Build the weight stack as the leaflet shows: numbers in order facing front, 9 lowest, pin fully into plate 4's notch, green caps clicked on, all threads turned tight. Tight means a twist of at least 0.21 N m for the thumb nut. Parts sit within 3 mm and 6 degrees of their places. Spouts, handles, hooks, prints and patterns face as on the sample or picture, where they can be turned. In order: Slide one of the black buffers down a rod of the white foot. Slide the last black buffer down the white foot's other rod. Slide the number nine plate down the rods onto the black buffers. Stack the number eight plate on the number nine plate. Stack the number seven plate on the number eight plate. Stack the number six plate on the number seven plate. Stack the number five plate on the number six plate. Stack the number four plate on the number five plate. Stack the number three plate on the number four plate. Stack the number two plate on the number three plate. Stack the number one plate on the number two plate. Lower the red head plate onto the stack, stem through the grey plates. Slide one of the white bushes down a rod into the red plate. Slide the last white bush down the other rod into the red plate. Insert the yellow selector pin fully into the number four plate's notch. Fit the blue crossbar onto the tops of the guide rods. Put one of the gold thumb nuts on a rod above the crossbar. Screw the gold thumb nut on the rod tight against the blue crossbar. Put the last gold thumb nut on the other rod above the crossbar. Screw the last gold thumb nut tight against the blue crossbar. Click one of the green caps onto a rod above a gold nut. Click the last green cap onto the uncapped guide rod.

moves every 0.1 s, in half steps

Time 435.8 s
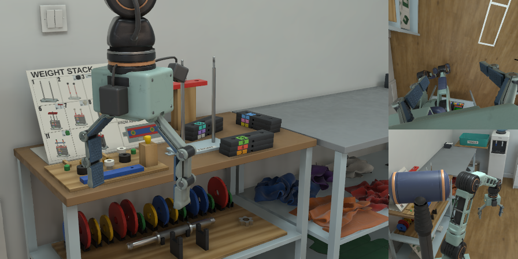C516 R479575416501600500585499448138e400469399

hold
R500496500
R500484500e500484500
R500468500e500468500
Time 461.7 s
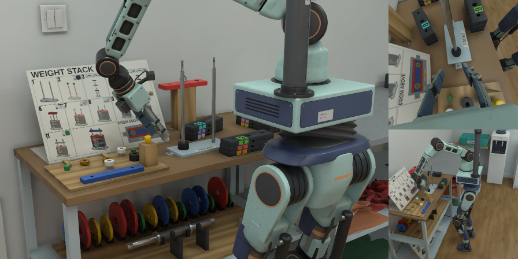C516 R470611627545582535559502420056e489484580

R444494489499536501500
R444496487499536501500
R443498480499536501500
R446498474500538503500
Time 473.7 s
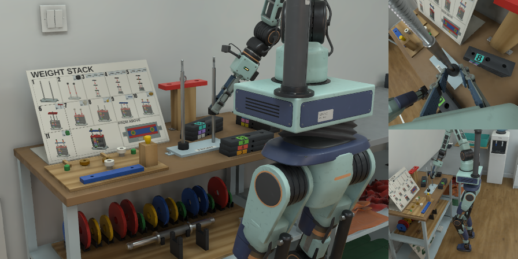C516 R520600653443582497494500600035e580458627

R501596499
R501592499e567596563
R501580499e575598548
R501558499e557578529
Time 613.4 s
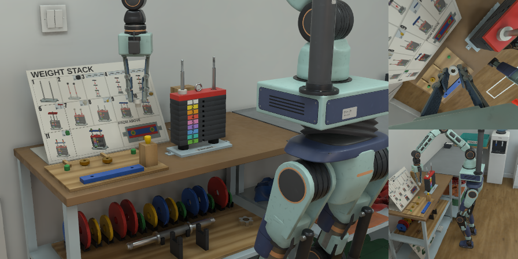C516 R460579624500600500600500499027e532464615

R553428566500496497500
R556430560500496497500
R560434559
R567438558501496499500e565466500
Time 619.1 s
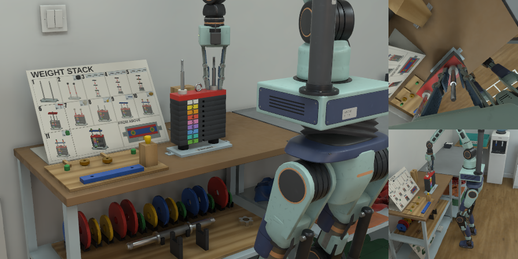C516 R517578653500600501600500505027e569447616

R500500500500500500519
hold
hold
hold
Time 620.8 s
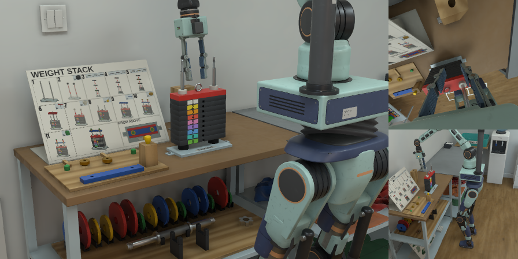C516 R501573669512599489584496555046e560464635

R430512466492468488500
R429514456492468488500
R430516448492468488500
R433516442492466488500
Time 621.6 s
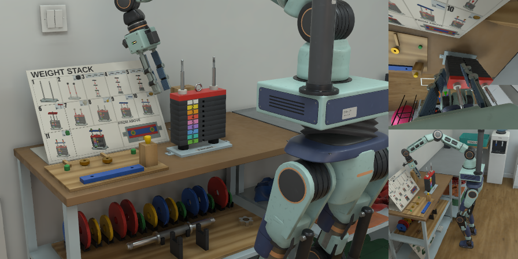C516 R473580646537592489546493589046e528486631

R457518439495466488500
R461518441495466488500
R467516441496466487500
R472516441496466487500
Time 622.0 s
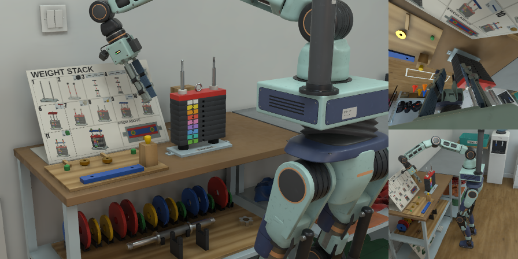C516 R464583633548588496521493598046e514495622

R475518441496466487500
R481518444498468489500
R485518446499466487500
R489516444499466487500
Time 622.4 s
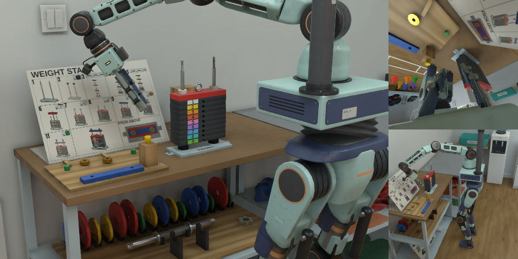C516 R460587620556583508495494600046e505503610

R491518443499466487500
R495518445499466487500
R499518443499466487500
R502518443502466487500
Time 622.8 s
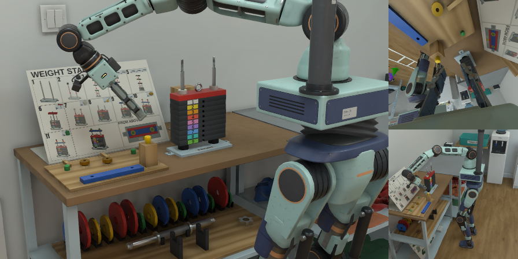C516 R459591608560577522468497595046e499507599

R506520442503466489500
R507518449502470490500e490508466
R507512463502480493500
R505508479500488494500
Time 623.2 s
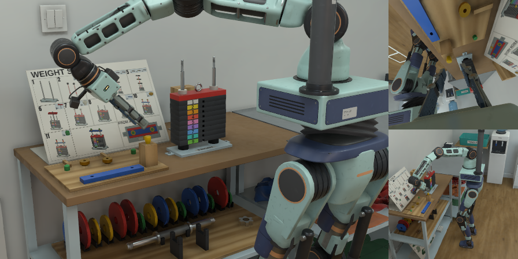C516 R460595597559572537449498586046e497509591

R502504487500494497500
R502502496
hold
hold
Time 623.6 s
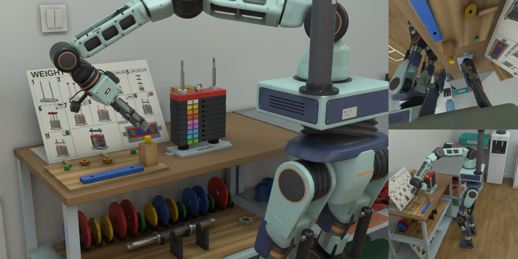C516 R460595595559571539446499584046e496509589

hold
hold
R500500500500498500500
hold
R499500499500500500500
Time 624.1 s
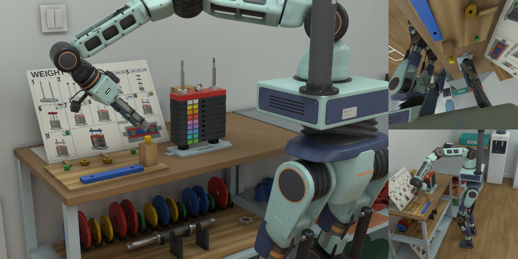C516 R460595595559571539446499584046e496509589

hold
R500500500
R504508502500500500493
R511522506
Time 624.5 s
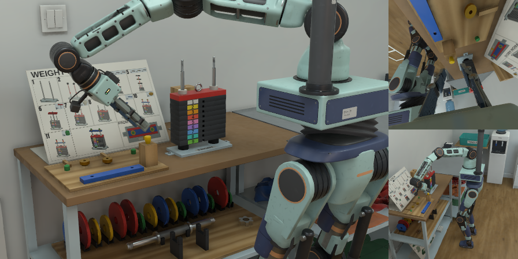C516 R461596595559571539446499584046e496509590

R515532510
R517538512
R514536509
R511528506
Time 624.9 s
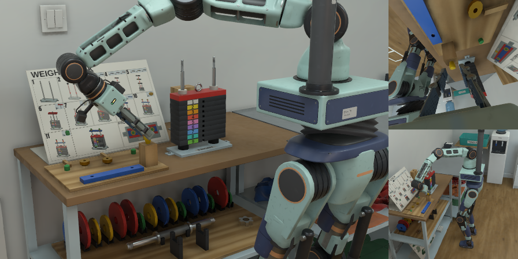C516 R464603597559571539446499584039e497511592

R507518504
hold
hold
R500498500
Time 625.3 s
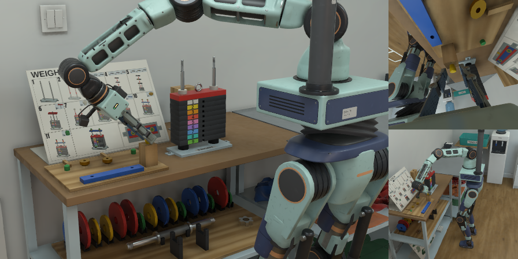C516 R465606598559571539446499584039e497512592

hold
R500500500500500500461
hold
hold
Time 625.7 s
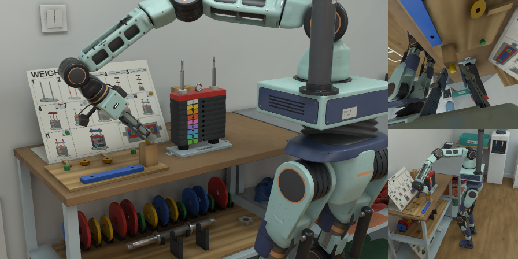C516 R465606598559571539446499584031e497512592

hold
hold
hold
R500488500
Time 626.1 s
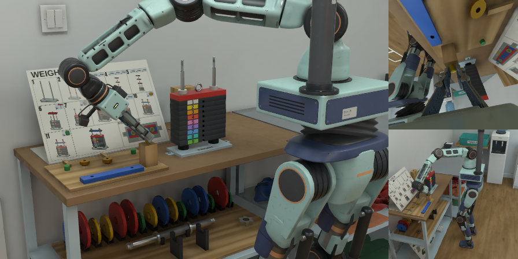C516 R465606598559571539446499584018e497512592

R500466500
R500446500
R500436500
R504438499501502501500
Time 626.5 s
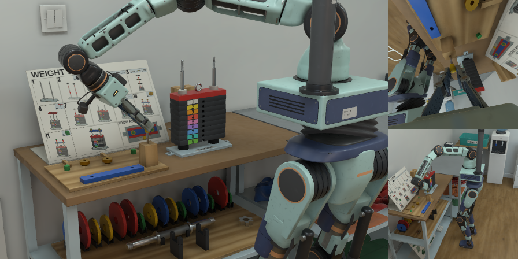C516 R465595598559571539446499584017e498504593

R509442497504506507500e519448515
R516456499509510516500e525442521
R521474499513514523500
R527490500516516526500
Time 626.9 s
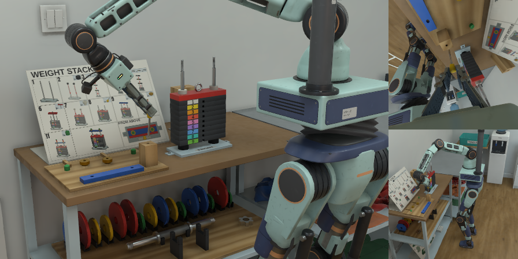C516 R468586598553575540452487587017e504491597

R530498500517518528500
R530504500519516529500
R531508501519516529500
R531510501519516529500
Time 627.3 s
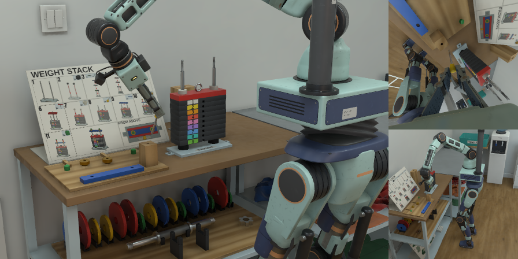C516 R474587598541579545468466588017e510479597

R532512503520516528500
R535516503522514526500
R537518504523514525500
R537518504523514525500e505484476
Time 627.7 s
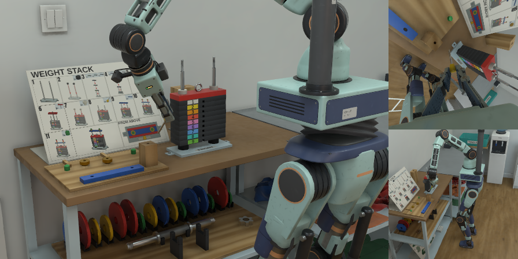C516 R482590599530578555487447584017e514472592

R539520504526514525500e500492473
R541520506527512524500
R544520506529512522500
R546522509529512522500
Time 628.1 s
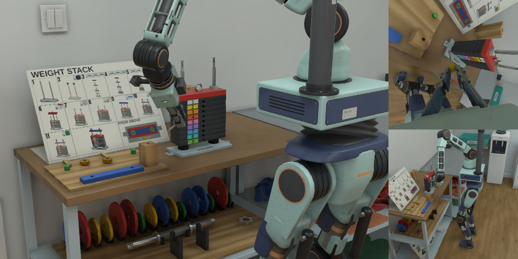C516 R491594600522571567505430571017e512471584

R549522509530512518500
R551520510532510517500
R553520513533510515500
R556518519535508511500
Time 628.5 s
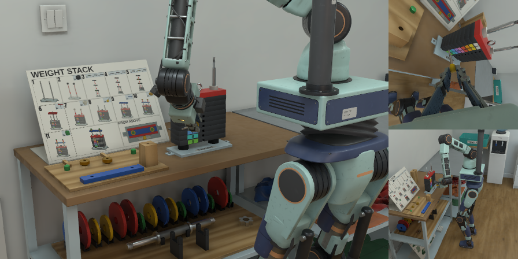C516 R502599602519555581521417552017e506479573

R557516523537506507500
R557516529537504504500e466576458
R555516536537502501500e469584463
R551514540531498498500e476580468
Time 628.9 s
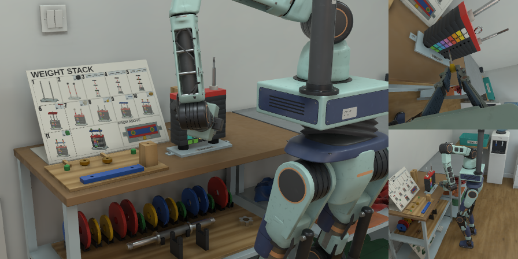C516 R515603609520531593525407526017e499495563

R534510534521496497500e485560478
R522506526514498498500e490540493
R509504516507498499500
R503502506
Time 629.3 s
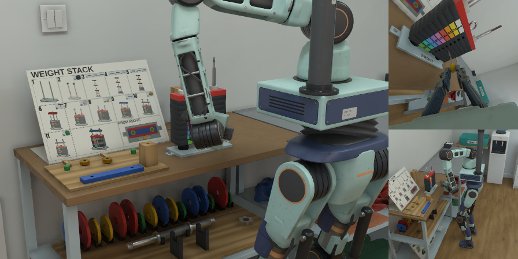C516 R520605615518519597523404515017e497505560

hold
hold
hold
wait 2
R495494510501502499500
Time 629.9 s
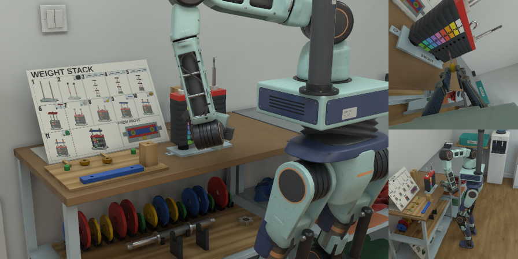C516 R520605615518519597523404515017e497505560

R489488518
R489488521
R489494518
R490498515
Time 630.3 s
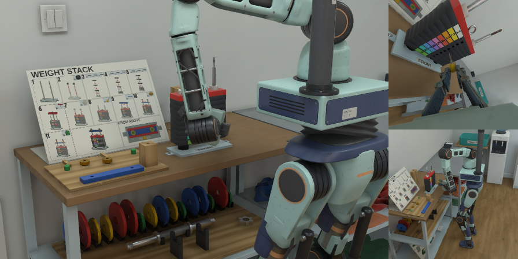C516 R518603619519518597523404514017e497503563

R491500514
R494500508
hold
hold
hold
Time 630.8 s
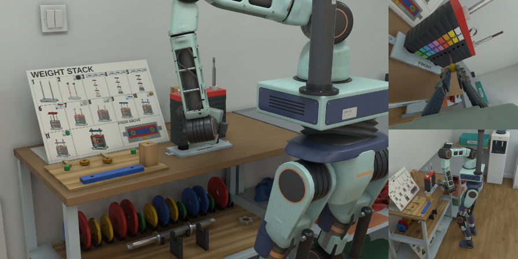C516 R517603621519518597523404514017e497503564

R492500512
R483500526
R479500533
R479500533
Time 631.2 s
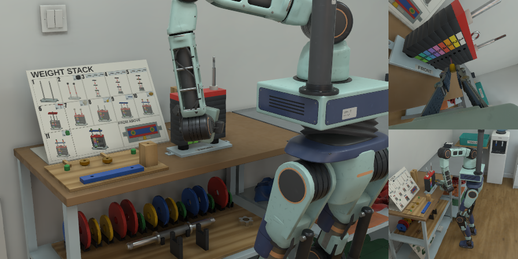C516 R514603625519518597523404514017e497502567

R481500529
R482500525
R487500521
R491500517
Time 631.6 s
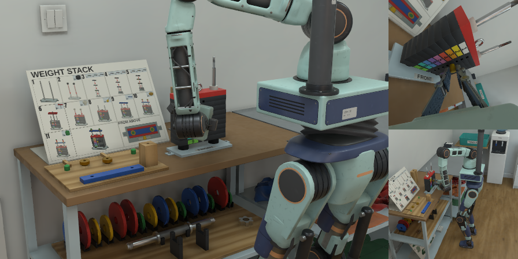C516 R510603631519518597523404514017e497502570

R494500508
hold
hold
R496500504500500500532
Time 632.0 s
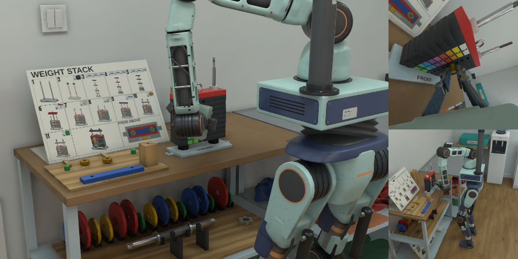C516 R510603631519518596522404514017e497502570

hold
hold
R500500500500498500500
hold
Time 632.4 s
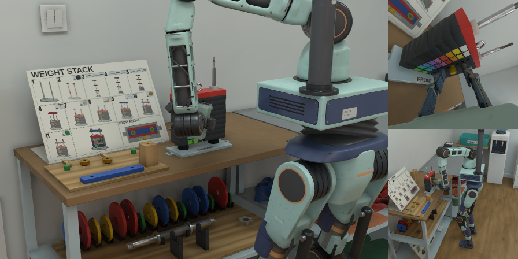C516 R509602632519518596522404514050e497502570

hold
R501498486
R501496466
R496492449498506504500
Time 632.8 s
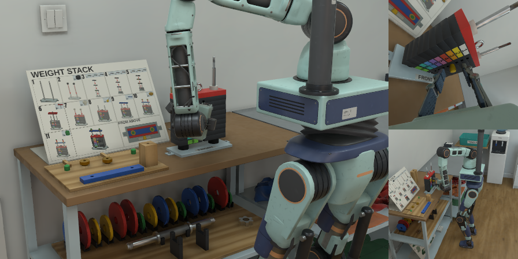C516 R509602629518519597522404514050e497501568

R489488444494516511500
R481488447490524515500e509468513
R478488452488528517500
R479488460489530518500
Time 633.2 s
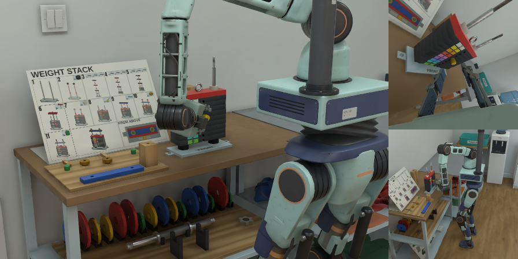C516 R506600617531528591535408516050e499495569

R477490461491530519500
R477492464489530518500
R477492467488530519500
R479492468489528521500
